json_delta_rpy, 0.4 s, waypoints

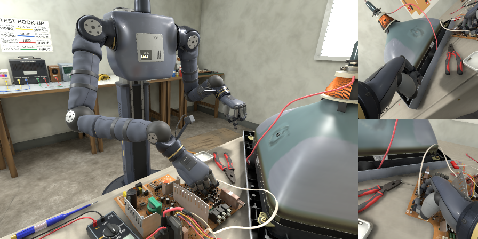R 572 -39 710, -3 49 -87, 100 7 1, 3, tips 18 34 106, 19 58 108, 7 45 62, -10 43 56, -22 42 51. L 435 225 803, 32 0 -95, -95 5 -32, 0, tips 21 -44 80, 18 -47 124, 6 -44 75, -10 -40 66, -22 -39 60. Base. Camera 955 -410 1108, -78 53 -34, 55 83 2

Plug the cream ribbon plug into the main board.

{"right": {"position": {"x": -1.6, "y": -4.1, "z": -14.3}, "rotation": {"roll": -0.4, "pitch": 0.5, "yaw": 0.0}, "grip": 0.00, "thumb": {"thumb_x": 1.6, "thumb_y": 16.1, "thumb_z": -9.3}, "index": {"index_x": 2.8, "index_y": -15.9, "index_z": -10.5}, "middle": {"middle_x": 0.0, "middle_y": 0.0, "middle_z": -0.1}, "ring": {"ring_x": -0.2, "ring_y": -0.6, "ring_z": 0.6}, "little": {"little_x": 0.5, "little_y": 0.1, "little_z": 0.5}}, "left": {"position": {"x": 0.8, "y": -0.1, "z": -0.5}, "rotation": {"roll": 0.0, "pitch": 0.1, "yaw": 0.0}, "thumb": {"thumb_x": 0.0, "thumb_y": -0.1, "thumb_z": -0.2}, "index": {"index_x": -0.4, "index_y": 0.3, "index_z": -0.4}, "middle": {"middle_x": -0.2, "middle_y": 0.6, "middle_z": -0.2}, "ring": {"ring_x": 0.0, "ring_y": 0.0, "ring_z": -0.1}, "little": {"little_x": 0.2, "little_y": 0.5, "little_z": 0.0}}}
